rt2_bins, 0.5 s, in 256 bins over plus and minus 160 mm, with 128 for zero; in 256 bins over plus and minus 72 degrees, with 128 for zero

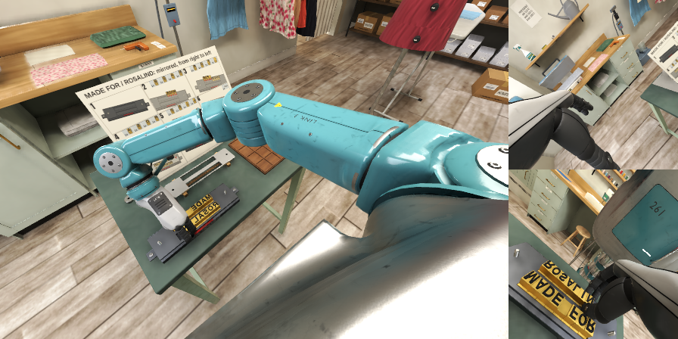R 376 -22 38, -4 -2 -100, -99 -10 4, 14, tips 14 32 124, 23 61 125, 6 61 125. L 504 353 420, 0 0 -100, -100 0 0, 96, tips 15 12 123, 21 -106 124, 4 -106 125. Base. Head -38 52. Camera 120 -46 519, 49 -38 -79, -61 -79 0

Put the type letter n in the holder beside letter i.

0 128 127 136 128 128 128 210 127 123 129 128 130 129 128 130 129 128 128 128 128 128 128 0 128 128 128 128 128 128 128 128 128 128 128 128 128 128
